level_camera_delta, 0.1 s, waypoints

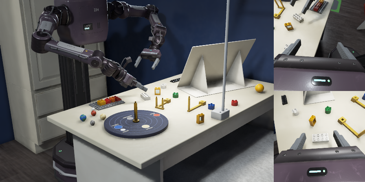R 9 536 1708, 77 58 28, 34 0 -94, 84. L 32 493 1978, -44 57 -69, -84 0 54, 110. Base. Camera 604, -1 31 95, 100 3 0

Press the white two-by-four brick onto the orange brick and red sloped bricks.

R494500513 L499500500 B500500500
